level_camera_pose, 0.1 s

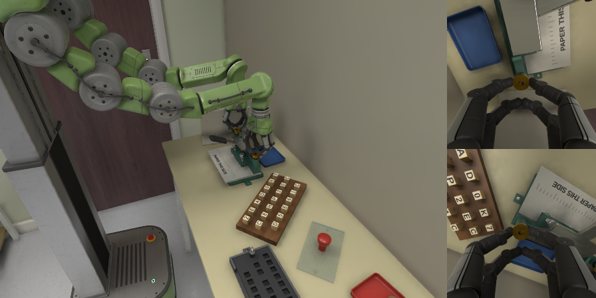R 105 609 866, 0 100 0, -75 0 67, 20, tips 18 -19 146, 18 18 147, -18 6 143, -18 -6 143. L 27 608 1046, 0 100 0, -99 0 -11, 21, tips 19 18 147, 18 -19 147, -18 -5 142, -18 7 142. Base. Camera 1514, -2 57 82, 100 4 0
R526652466500600500425500567020t500500500i500500500m500500500r500500500 L507652512500600500401500489021t500500500i500500500m500500500r500500500 B500500500

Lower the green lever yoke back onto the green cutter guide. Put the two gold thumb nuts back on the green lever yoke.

R526653466500600500425500567005t500512495i500482493m500494497r500506497 L506653511500600500401500489006t500487495i497518493m500505498r500495498
